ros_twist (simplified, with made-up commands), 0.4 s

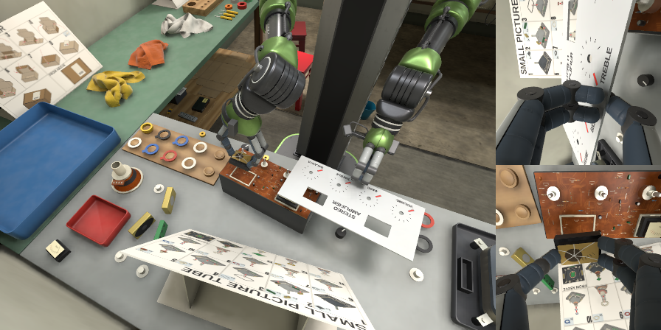R 537 -62 194, 11 0 -99, -8 100 -1, 41, tips 0 -29 145, 12 30 146, -12 30 147. L 474 208 185, 92 0 -40, -40 0 -92, 0, tips 0 21 147, 12 14 118, -12 15 118. Base. Camera 854 176 703, -48 -33 -81, -53 85 -4

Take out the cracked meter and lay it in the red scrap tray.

right_twist: {linear: {x: -0.001, y: -0.002, z: 0.087}, angular: {x: -0.03, y: 0.13, z: 0.70}}
right_gripper: {position: 0.026}
right_thumb: {thumb_x: 0.000, thumb_y: 0.000, thumb_z: 0.000}
right_index: {index_x: 0.000, index_y: 0.000, index_z: 0.000}
right_middle: {middle_x: 0.000, middle_y: 0.000, middle_z: 0.000}
left_twist: {linear: {x: 0.000, y: 0.000, z: 0.000}, angular: {x: 0.00, y: 0.00, z: 0.00}}
left_gripper: {position: 0.000}
left_thumb: {thumb_x: 0.000, thumb_y: 0.000, thumb_z: 0.000}
left_index: {index_x: 0.000, index_y: 0.000, index_z: 0.000}
left_middle: {middle_x: 0.000, middle_y: 0.000, middle_z: 0.000}
cmd_vel: {linear: {x: 0.000, y: 0.000}, angular: {z: 0.000}}
